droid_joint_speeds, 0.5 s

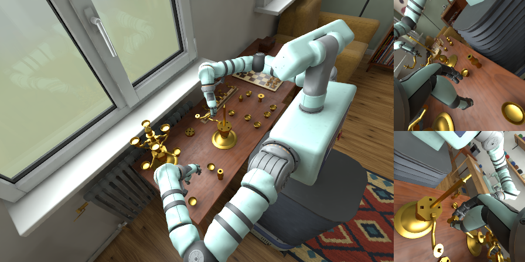R joints 86 32 -58 85 -99 101 82, 456 32 204, 1 2 -100, -70 71 1, 7, tips 12 29 105, 20 48 106, 5 48 105. L joints -2 85 3 120 138 -80 -47, 342 334 122, -1 0 -100, 1 100 0, 48, tips 12 -9 104, 20 -70 105, 6 -69 105. Torso joints 198. Base. Camera 37 536 909, 46 -41 -79, -76 -64 -11

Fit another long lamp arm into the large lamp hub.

[0.13, -0.26, -0.36, -0.09, 0.02, 0.36, -1.10, 1.00, 0.000, 0.000, 0.000, 0.000, 0.000, 0.000, 0.000, 0.000, 0.000, 0.00, 0.00, 0.00, 0.00, 0.00, 0.00, 0.00, 0.41, 0.000, 0.000, 0.000, 0.000, 0.000, 0.000, 0.000, 0.000, 0.000, 0.000, 0.000, 0.000, 0.000]
